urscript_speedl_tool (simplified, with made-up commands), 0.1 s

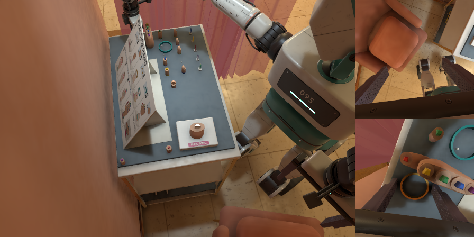R -205 956 919, 0 100 0, 42 0 -91, 82. L 299 665 123, 0 100 0, -60 0 80, 128. Base. Camera 1742, -1 89 46, 100 1 0

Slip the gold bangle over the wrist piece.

right: speedl(in_tool([0.000, 0.000, 0.000, 0.00, 0.00, 0.00]), a=5)
right: rq_move(150)
left: speedl(in_tool([0.000, 0.000, 0.000, 0.00, 0.00, 0.00]), a=5)
left: rq_move(0)
set_base([0.000, 0.000, 0.00])
